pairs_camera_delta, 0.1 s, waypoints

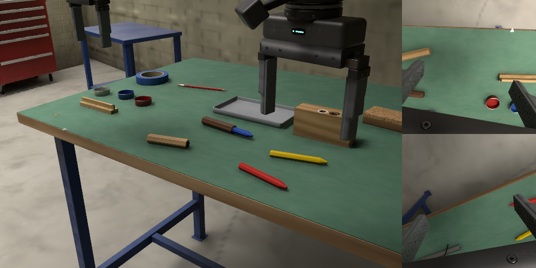R 130 -23 504, 3 92 40, -65 -28 71, 110. L -236 -208 873, 3 92 40, -65 -28 70, 110. Camera 381, -3 -92 -40

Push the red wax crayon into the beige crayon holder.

R: position x=+0 y=+1 z=+2 rotation rx=-0.1 ry=-0.9 rz=-0.4 grip=-40 | L: position x=+2 y=+2 z=+0 rotation rx=+0.4 ry=+1.0 rz=+0.1 grip=-40
